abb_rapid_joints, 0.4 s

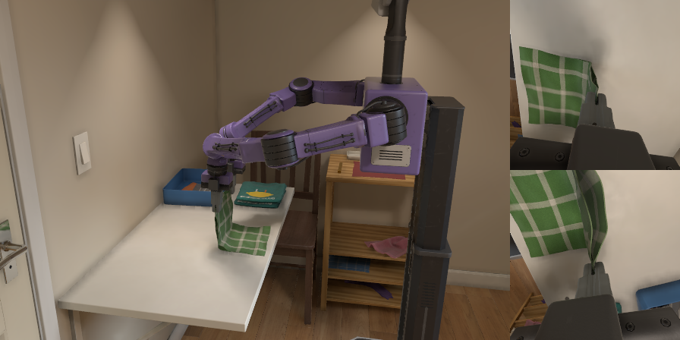R joints 93 11 62 66 -55 -76 -17, 584 -45 929, 4 2 -100, 100 0 4, 3. L joints 79 27 86 74 53 93 -69, 585 129 929, 4 1 -100, 100 0 4, 3. Torso joints 846. Base. Camera 148 1510 1526, 21 -93 -31, -98 -22 0
T_ROB_R: MoveAbsJ [93.2,10.5,61.9,65.9,-55.0,-75.8,-16.7], vmax, fine, tool0;
T_ROB_R: g_MoveTo 2.7;
T_ROB_L: MoveAbsJ [78.8,26.9,86.1,73.9,53.1,92.7,-69.1], vmax, fine, tool0;
T_ROB_L: g_MoveTo 2.7;
Set_torso [846.4];
Set_base [0.0,0.0,0.0];

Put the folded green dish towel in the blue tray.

T_ROB_R: MoveAbsJ [98.7,13.8,54.4,83.2,-74.9,-60.7,-2.6], vmax, fine, tool0;
T_ROB_R: g_MoveTo 0.0;
T_ROB_L: MoveAbsJ [76.2,34.6,84.8,90.8,40.9,84.0,-51.9], vmax, fine, tool0;
T_ROB_L: g_MoveTo 1.9;
